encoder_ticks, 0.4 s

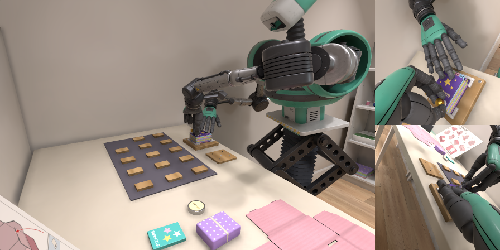R joints -13 34 3 132 75 -69 -52, 338 -134 1, 10 27 -96, 32 91 28, 28, tips 55 104 74, 26 139 102, 4 154 102, -18 145 97, -40 124 84. L joints 102 37 -106 103 117 -46 -47, 428 -10 62, -1 -2 -100, 15 99 -2, 6, tips 16 -37 123, 23 -58 124, 6 -58 125, -10 -43 56, -22 -42 51. Torso joints 220. Base. Camera 578 821 362, -13 -94 -31, -99 13 -1
1902,2439,2079,3549,2899,1259,1457,28,55,104,74,26,139,102,4,154,102,-18,145,97,-40,124,84,3206,2466,842,3223,3376,1529,1518,6,16,-37,123,23,-58,124,6,-58,125,-10,-43,56,-22,-42,51,220,0,0,2048

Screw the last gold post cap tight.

1914,2449,2064,3548,2875,1246,1481,13,55,104,75,27,143,97,5,135,118,-17,145,98,-40,124,84,3126,2260,945,2923,3487,1083,937,0,15,-46,121,22,-52,122,6,-54,124,-11,-44,55,-21,-41,52,219,0,0,2048
